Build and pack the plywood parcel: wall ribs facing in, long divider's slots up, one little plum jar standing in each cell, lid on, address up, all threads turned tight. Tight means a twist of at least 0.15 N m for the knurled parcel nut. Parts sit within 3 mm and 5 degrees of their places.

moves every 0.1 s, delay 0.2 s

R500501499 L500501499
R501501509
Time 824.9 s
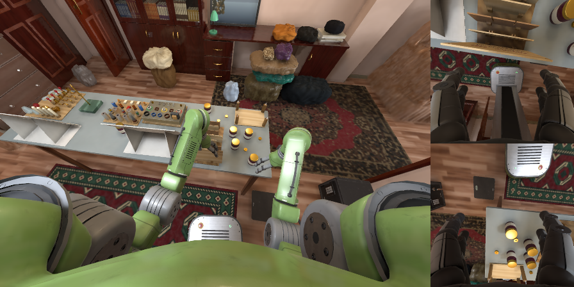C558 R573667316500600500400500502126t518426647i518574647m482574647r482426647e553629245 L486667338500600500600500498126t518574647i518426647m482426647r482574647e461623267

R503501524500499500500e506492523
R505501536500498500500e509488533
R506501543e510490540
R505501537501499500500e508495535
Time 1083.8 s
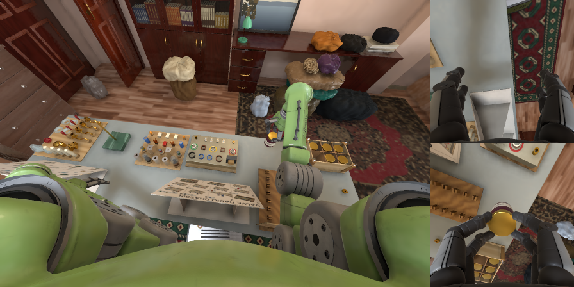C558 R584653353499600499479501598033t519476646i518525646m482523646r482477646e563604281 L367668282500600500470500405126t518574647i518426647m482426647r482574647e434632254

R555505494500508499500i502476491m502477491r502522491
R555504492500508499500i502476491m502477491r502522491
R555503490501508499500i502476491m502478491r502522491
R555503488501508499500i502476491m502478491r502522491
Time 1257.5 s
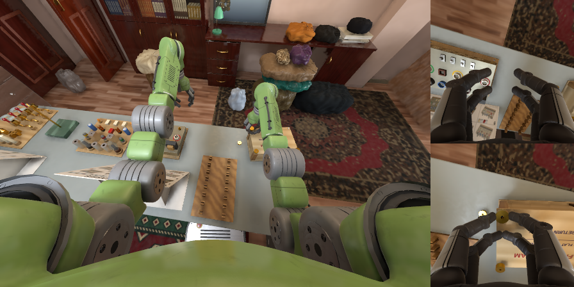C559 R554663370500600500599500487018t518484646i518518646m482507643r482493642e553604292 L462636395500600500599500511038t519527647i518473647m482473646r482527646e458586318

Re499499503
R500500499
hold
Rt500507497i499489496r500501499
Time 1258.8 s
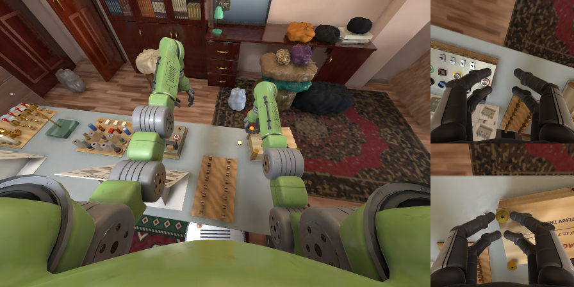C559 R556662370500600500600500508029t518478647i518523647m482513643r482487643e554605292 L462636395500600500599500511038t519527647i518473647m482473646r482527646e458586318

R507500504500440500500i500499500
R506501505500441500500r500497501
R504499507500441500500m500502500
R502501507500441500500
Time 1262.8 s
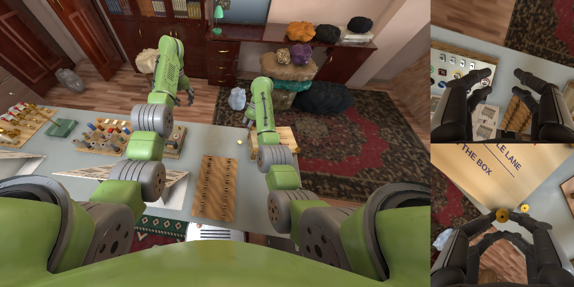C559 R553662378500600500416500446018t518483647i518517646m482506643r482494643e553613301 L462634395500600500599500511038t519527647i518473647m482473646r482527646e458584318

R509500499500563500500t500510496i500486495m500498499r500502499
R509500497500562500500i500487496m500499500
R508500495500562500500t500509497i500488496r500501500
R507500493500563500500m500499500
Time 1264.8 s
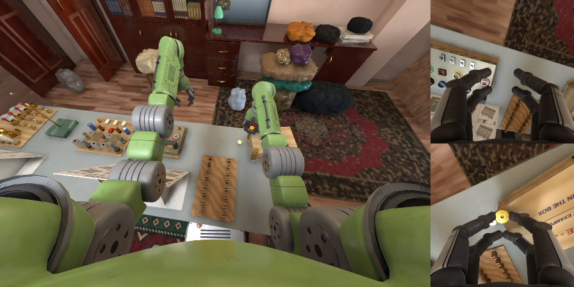C559 R553663371500600500582500442019t519483647i518518647m482508643r482493644e552602293 L462635395500600500599500511038t519527647i518473647m482473646r482527646e458586318

hold
R500500499500498501500t500506498i501491497
R501500499500496500500t500502499i500497499
R501500498500492500500t500499500i500501500m500501500r500499500
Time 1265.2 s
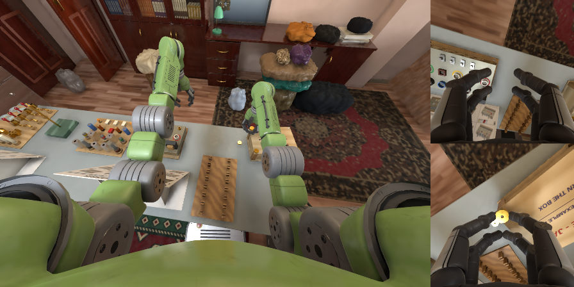C559 R552663371500600500581500441019t519483647i518518647m482508643r482493644e552602293 L462635395500600500599500511038t519527647i518473647m482473646r482527646e458586318

R502499498501485500500t500499500i500501500m500502500r500498500
R505497497501468500500t500498500i500502500m500503500r500497500
R508497497500452500500t500498500i500502500m500503500r500497500
R509498498500444500500t500494500i500505500m500508501r500492501
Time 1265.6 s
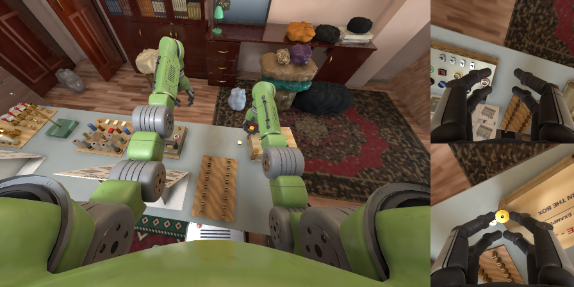C559 R553662370500600500593500463024t519481647i518520647m482509643r482491644e553603292 L462635395500600500599500511038t519527647i518473647m482473646r482527646e458586318

R509500499500442500500i500504500m500510502r500489502e503509504
R508501501500441500500t500498499i500502499m500510502r500490502 Le500494501
R507501503500441500500m500507502r500493502
R507499505500441500500t500501500r500496502
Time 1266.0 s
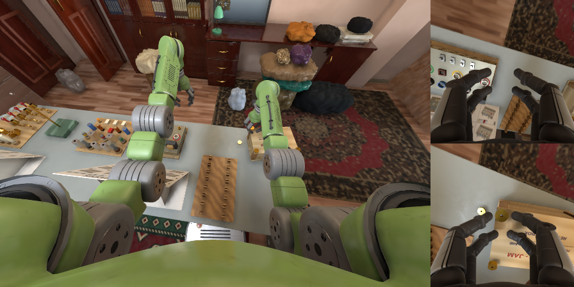C558 R557660370500600500595500532033t519476647i518524647m482517645r482483645e554604293 L462634395500600500599500511038t519527647i518473647m482473646r482527646e458585319

R506501505500442500500m500503501r500497501
R504500507500442500500
R502500507500442500500
R500501508500442500500
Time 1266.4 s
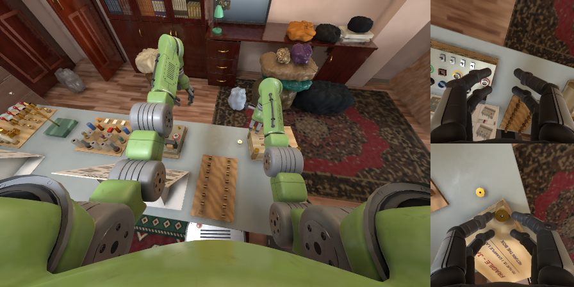C559 R559660373500600500530500595031t519477647i518524646m482523646r482477647e555607296 L462633395500600500599500511038t519527647i518473647m482473646r482527646e458583318

R498501508501442500500
R496500507501442500500
R495500506500441500500
R493500504500442500500
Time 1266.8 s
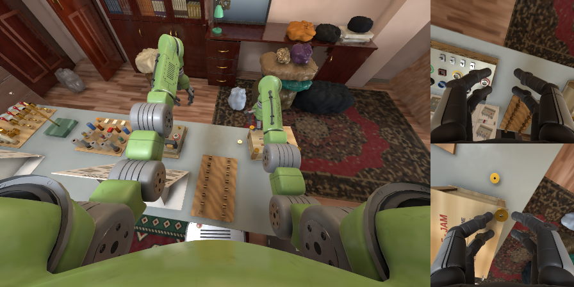C559 R559660377500600500449500586031t519477647i518524646m482523646r482477647e555609300 L462633395500600500599500511038t519527647i518473647m482473646r482527646e458583318

R492500504500441500500
R492501502501441500500
R491501500501442500500
R491500498500442500500
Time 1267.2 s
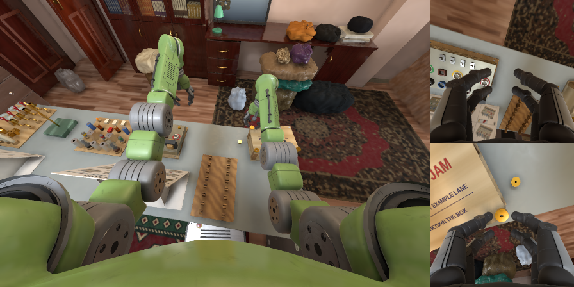C559 R556660379500600500405500530031t519477647i518524646m482523646r482477647e554610302 L462633395500600500599500511038t519527647i518473647m482473646r482527646e458583318

R492500497500442500500
R492500495500441500500
R493501493500442500500
R494500492500442500500
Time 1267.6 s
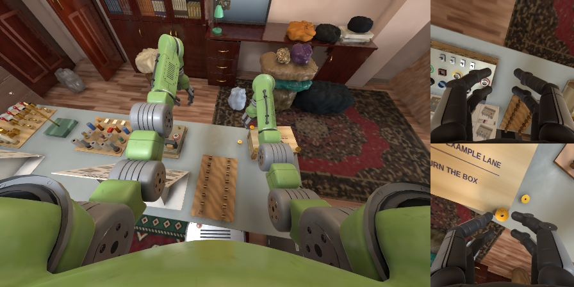C559 R553660378500600500413500450031t519477647i518524646m482523646r482477647e553613302 L462633395500600500599500511038t519527647i518473647m482473646r482527646e458583318

R496501491500442500500
R498503490500441500500
R499505490500446500500
R500504493500465500500
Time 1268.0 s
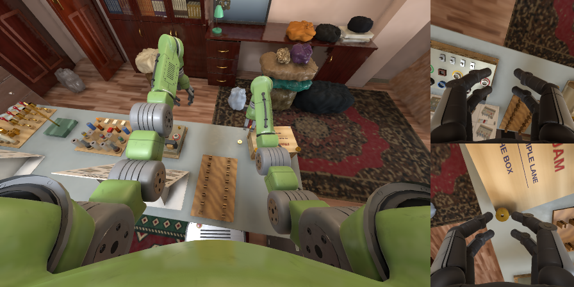C559 R551660375500600500489500401031t519477647i518524646m482523646r482477647e552618300 L462633395500600500599500511038t519527647i518473647m482473646r482527646e458583318

R500502497500486500500
hold
hold
hold
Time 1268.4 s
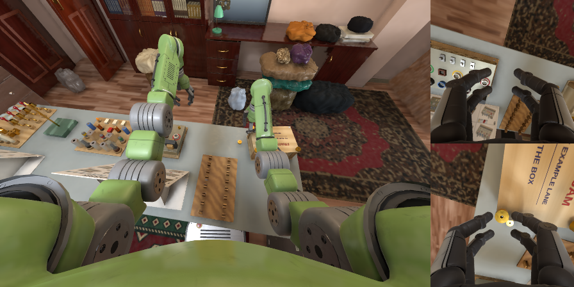C559 R551661373500600500521500402031t519477647i518524646m482523646r482477647e552620298 L462633395500600500599500511038t519527647i518473647m482473646r482527646e458583318

R500500499500501500500t500505500i500496500m500496500r500505500
R500500499500502500500
Rt500505500i500496500m500495500r500505500
Rt500505500i500496500m500495500r500505500
Rt500501500i500496500m500496500r500505500
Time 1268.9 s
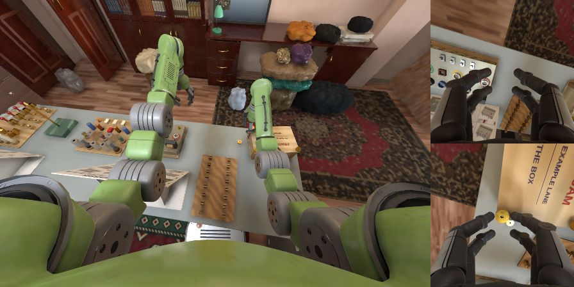C559 R551661373500600500519500402024t519481647i518521646m482520646r482481647e552620299 L462633395500600500599500511038t519527647i518473647m482473646r482527646e458583318

Ri500496500m500495500r500505499
Ri500501500m500495500r500506500
Rm500495500r500505500
Rm500495500
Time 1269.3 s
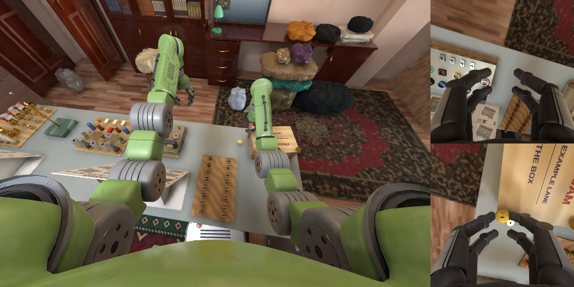C559 R551661373500600500519500402021t519481647i518519647m482515646r482486646e552619299 L462633395500600500599500511038t519527647i518473647m482473646r482527646e458583318

R500501500500504500500t500510496i500487495m500490495r500510495
R500501502500522500500t500519492i500474489m500479488r500521488
R500500505500542500500t500525488i500466483m500473483r500528482
R502500507500554500500r500524485
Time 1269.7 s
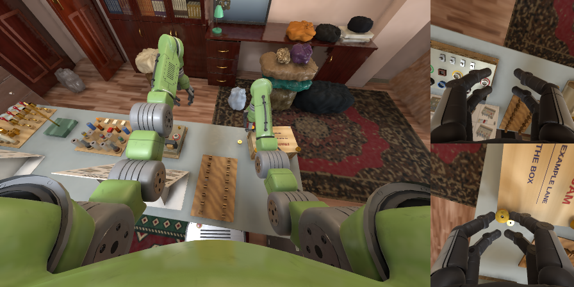C559 R551661374500600500514500401019t519483646i518518646m482507644r482494644e552619299 L462633395500600500599500511038t519527647i518473647m482473646r482527646e458583318

R503500507500557500500
R505500506500558500500
R506500505501558500500
R507500503501558500500
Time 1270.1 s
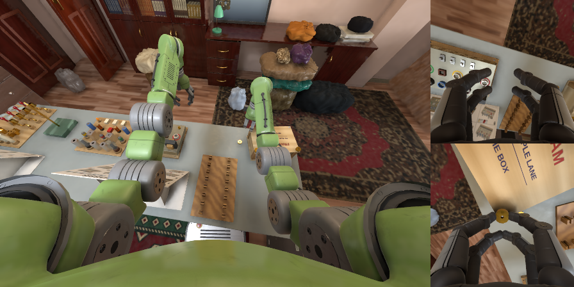C559 R551661377500600499451499413017t519484646i518517646m482505643r482495643e552615301 L462633395500600500599500511038t519527647i518473647m482473646r482527646e458583318

R508500502500557500500
R508500500500558500500e503492505
R508500499500558500500e503494504
R508500497500558500500
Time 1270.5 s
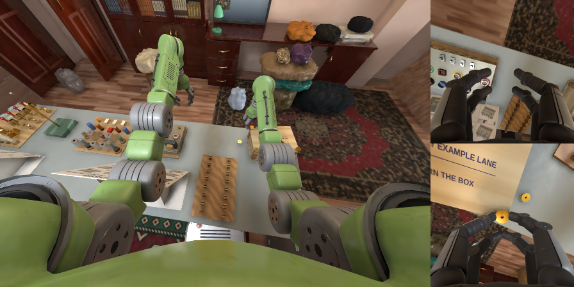C559 R554661379500600500403500477017t519484646i518517646m482505643r482495643e553611302 L462633395500600500599500511038t519527647i518473647m482473646r482527646e458583318

R507500495500558500500
R506500493500558500500
R505500493500557500500
R504500492500558500500
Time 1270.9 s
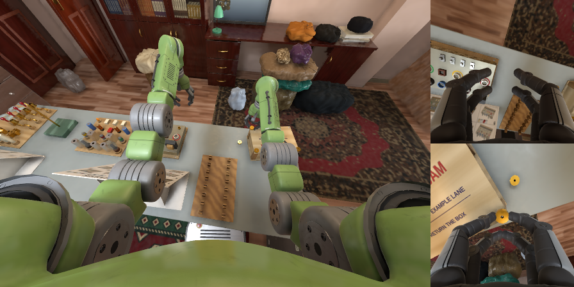C559 R558662378500600500423500564017t519484646i518517646m482505643r482495643e555609300 L462634395500600500599500511038t519527647i518473647m482473646r482527646e458584318

R502500491500558500500
R501500490500558500500
R499500491500558500500
R497500491500558500500e499495496
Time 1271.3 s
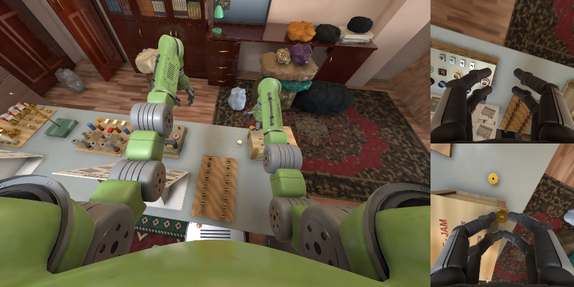C559 R559662375500600500494500600017t518484646i518517646m482505643r482495643e555606297 L462634395500600500599500511038t519527647i518473647m482473646r482527646e458584318

R496500492500554500500
R497500495500535500500
hold
R500500499500503500500
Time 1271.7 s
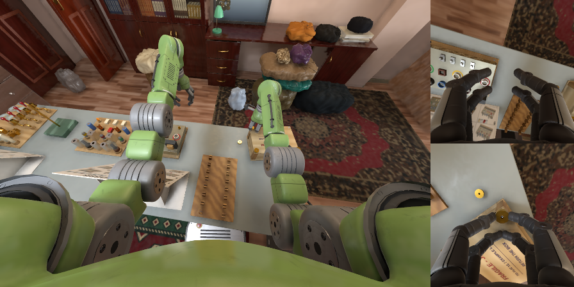C559 R558662372500600500566500575017t518484646i518517646m482505643r482495643e555605294 L462634395500600500599500511038t519527647i518473647m482473646r482527646e458584318

hold
hold
R500500498500506500500
R499500498500511500500
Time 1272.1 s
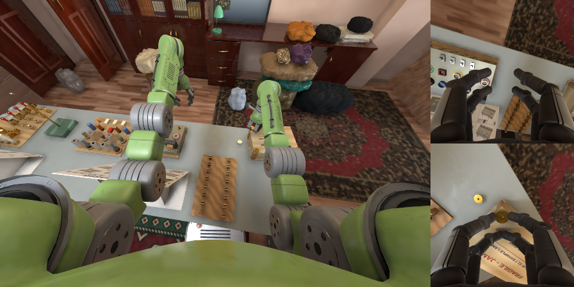C559 R558662371500600500569500572017t518484646i518517646m482505643r482495643e555605294 L462634395500600500599500511038t519527647i518473647m482473646r482527646e458584318

R499500498500509500500
hold
hold
R501500500500495500500t501518492i499475489m500482490r500518490
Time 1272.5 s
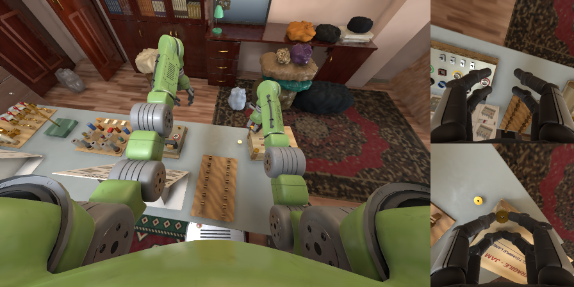C559 R558662371500600500576500565017t518484646i518517646m482505643r482495643e555604294 L462634395500600500599500511038t519527647i518473647m482473646r482527646e458584318

R501500500500490500500t500506498i500491497m500494497r500507497
R501500500501489500500t500499500i500501500m500501500r500499500
R501500500501490501500t500499500i500501500m500501500r500499500
R501500500500493500500t500499500i500501500m500501500r500498500
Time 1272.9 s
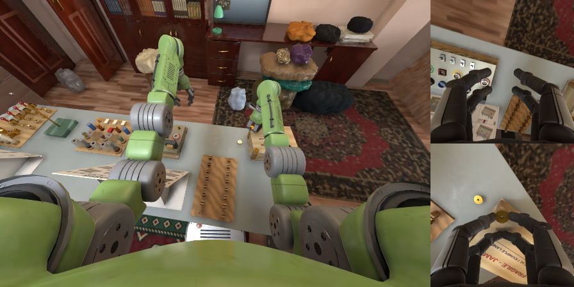C559 R558662371500600500570500572019t517483647i518517646m482506643r482495644e555604294 L462634395500600500599500511038t519527647i518473647m482473646r482527646e458584318

R501498499500496500500t500498500i500502500m500502500r500498500
R500492499500498500500t500495500i500505500m500507501r500493501
R499486499500496500500t501490499i500510500m500515502r500484502
R497483498500487500500t501493499i500507500m500515502r500484502
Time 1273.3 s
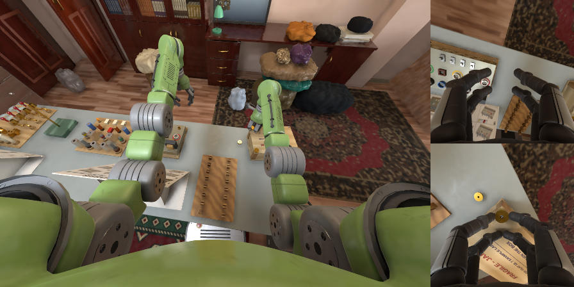C559 R559661372500600500563500578024t517480647i518520646m482509644r482492644e555604294 L462634395500600500599500511038t519527647i518473647m482473646r482527646e458584318

R494485497500476500500t501497500i500503500m500512502r500488501
R492490497500463500500r500493501
R489496497500453500500
R488500497500448500500m500502500
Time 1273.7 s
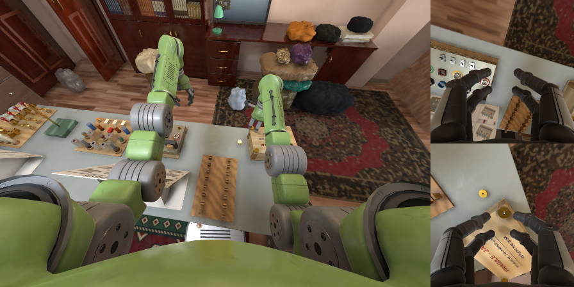C559 R557655371500600500548500588039t518472646i518527646m482523646r482477646e554602294 L462634395500600500599500511038t519527647i518473647m482473646r482527646e458584318

R488501497500447500500e495510504 Le500496502
R488501497500447500500m500501500
R488500497500446500500
R488500497500446500500
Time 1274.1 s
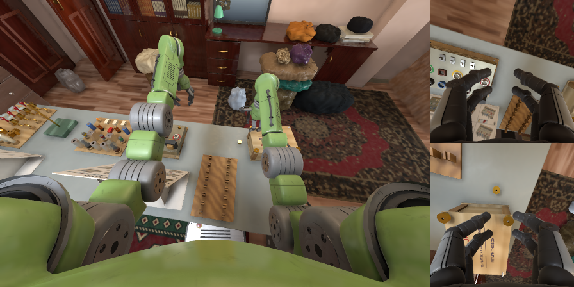C559 R553653371500600500480500598038t519473647i518527646m482527646r482473647e553605294 L462633395500600500599500511038t519527647i518473647m482473646r482527646e458583318

R488501496500446500500
R488501496499446500500
R488501496500446500500
R488500497500446500500
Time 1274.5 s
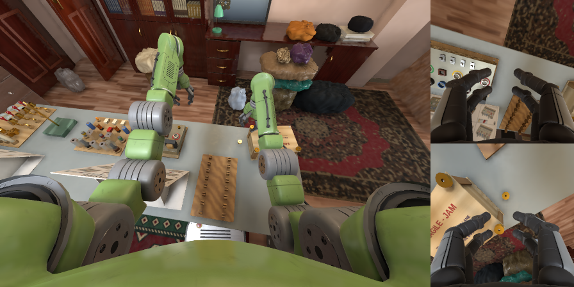C559 R548652370500600500417500556038t519473647i518527646m482527646r482473647e551608294 L462632395500600500599500511038t519527647i518473647m482473646r482527646e458582318

R489501497500446500500
R488500497500446500500
R488501496500446500500
R488503496500447500500e495502501
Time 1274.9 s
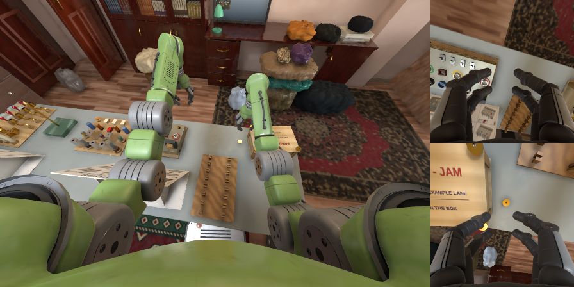C559 R543652369500600500404500473038t519473647i518527646m482527646r482473647e548611294 L462632395500600500599500511038t519527647i518473647m482473646r482527646e458582318

R489507497500449500500
R490516497500456500500
R493528497500465500500
R496541498500479500500
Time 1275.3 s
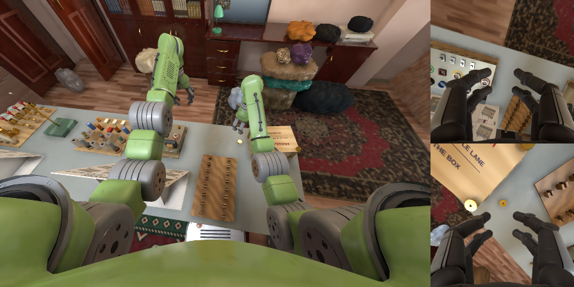C559 R538654368500600500441500419038t519473647i518527646m482527646r482473647e547613294 L462633395500600500599500511038t519527647i518473647m482473646r482527646e458582318

R498549499501490500500
R499547499
R500538499
R500523499
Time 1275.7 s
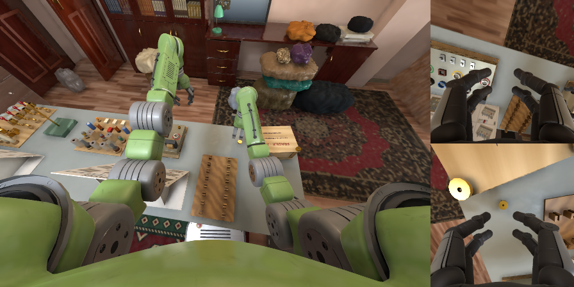C559 R536669367500600499472499404038t519473647i518527646m482527646r482473647e546622292 L462633395500600500599500511038t519527647i518473647m482473646r482527646e458582318

R500512499
hold
R500502498
hold
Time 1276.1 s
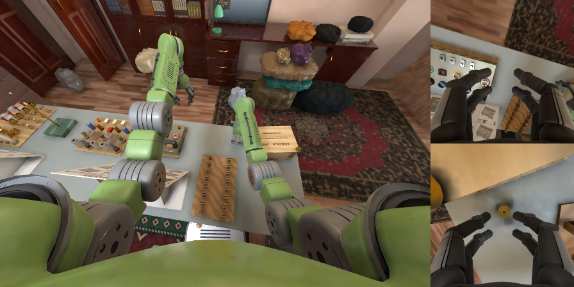C559 R536680367500600500472500404038t519473647i518527646m482527646r482473647e546627291 L462633395500600500599500511038t519527647i518473647m482473646r482527646e458582318

hold
hold
R500508497500493501500
R500515494500488501500
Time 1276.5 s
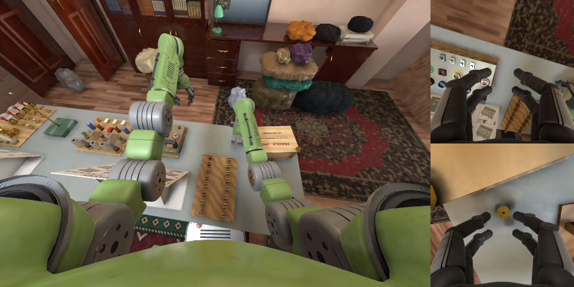C559 R536680367500600500472500404038t519473647i518527646m482527646r482473647e546627291 L462633395500600500599500511038t519527647i518473647m482473646r482527646e458582318

R501514494500491500500
R501508497
R500503499500499500500
hold
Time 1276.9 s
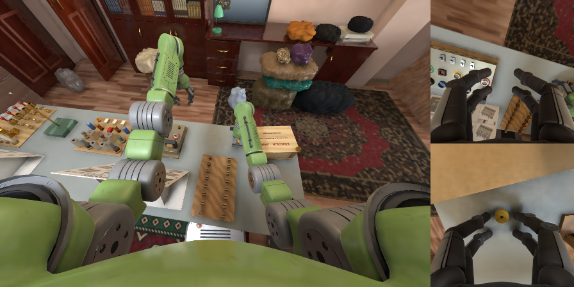C559 R536685366500600500483500401038t519473647i518527646m482527646r482473647e546629289 L462633395500600500599500511038t519527647i518473647m482473646r482527646e458582318

Ri500501500
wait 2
R500501499t500506500i500495500m500495500r500505500
R500500499t500511500i500489500m500489500r500511500
Rt500512500i500489500m500488500r500512500
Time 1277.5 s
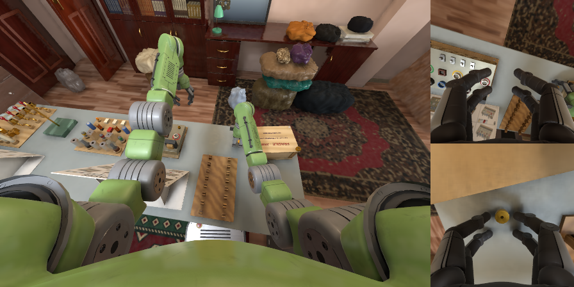C558 R536685366500600500484500401036t519474647i518526646m482526646r482474646e546629289 L462633395500600500599500511038t519527647i518473647m482473646r482527646e458582318

Rt500502500i500495500m500495500r500505500
Rt500505498i500493498m500494498r500506498
R500499498t500509496i500486495m500489495r500511495
R500492499t500513495i500483493m500485494r500515494
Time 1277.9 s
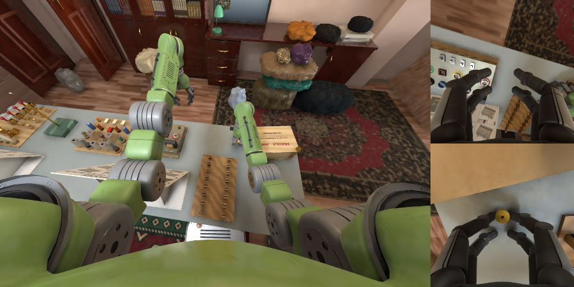C559 R536684366500600500484500401022t519482647i518519647m482516646r482484646e546629289 L462633395500600500599500511038t519527647i518473647m482473646r482527646e458582318

R500483499m500489495r500511495
R500470499t500514495i500482493m500493497r500507497
R500458499
R503447500
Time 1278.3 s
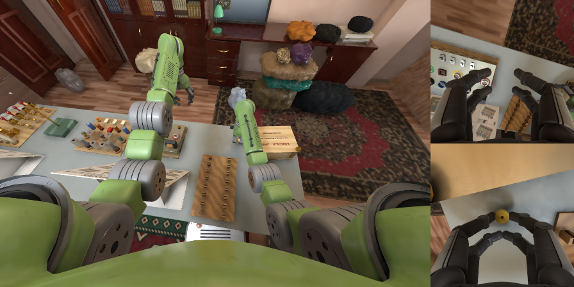C559 R536678365500600500484500401019t519483646i518518646m482506642r482494642e546627289 L462633395500600500599500511038t519527647i518473647m482473646r482527646e458582318

R508445501
R521454503499499500500
R535467505499498500500
R550482507500497500500
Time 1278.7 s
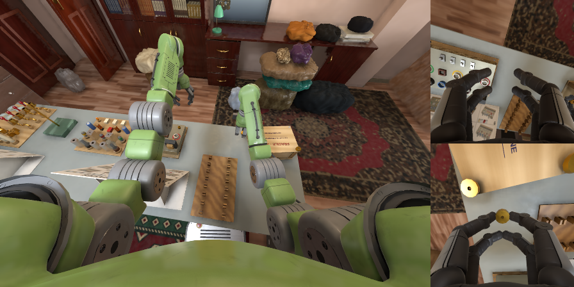C558 R540657366500600500484500401018t519484646i518518646m482506642r482494642e548618292 L462633395500600500599500511038t519527647i518473647m482473646r482527646e458582318

R559493509500496500500
R563499509500495499500
R564500509500495499500
R563501509500496499500
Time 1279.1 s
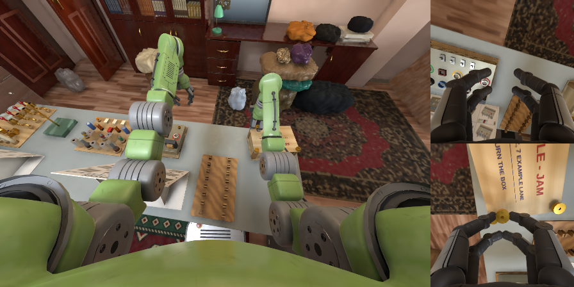C559 R562652370499600500490500401018t519484646i518518646m482506642r482494642e557614296 L462633395500600500599500511038t519527647i518473647m482473646r482527646e458582318

R562500509500496500500
R560501508501496500500
R555503507501497499500
R541506505501498499500
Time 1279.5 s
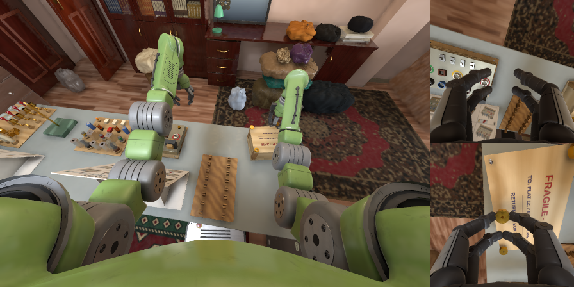C559 R585652374499600499495499400018t519484646i518518646m482506642r482494642e566612301 L462633395500600500599500511038t519527647i518473647m482473646r482527646e458582318

R526508503501498499500
R512508501
R503505500
hold
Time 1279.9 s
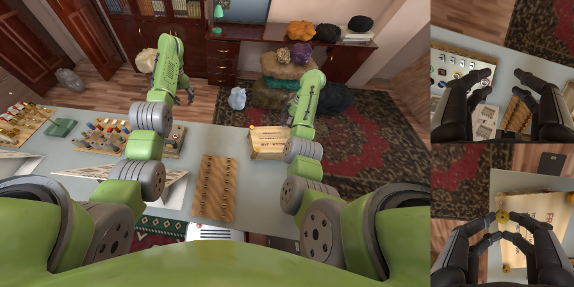C559 R600655376499600499499499400018t519484646i518518646m482506642r482494642e574610305 L462633395500600500599500511038t519527647i518473647m482473646r482527646e457582318

hold
hold
hold
hold
hold
